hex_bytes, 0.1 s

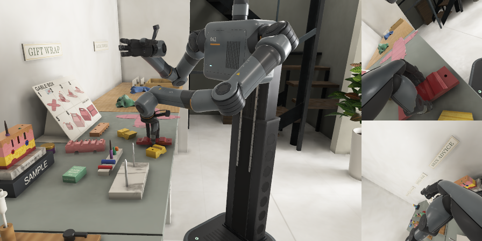R -154 17 988, 27 -9 -96, -96 6 -28, 96, tips 17 -13 122, 29 106 123, 6 107 125, -18 107 121. L -118 443 1106, 1 100 0, -1 0 -100, 45, tips 17 -14 124, 26 -75 125, 6 -76 125, -15 -76 121. Base. Camera 471, 0 30 95, 100 -1 0

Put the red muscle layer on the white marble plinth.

8008008008008008000008008008008008008008008008008008008007EE85471D8017FF799AF5800800800800800800800800800800800800800800800
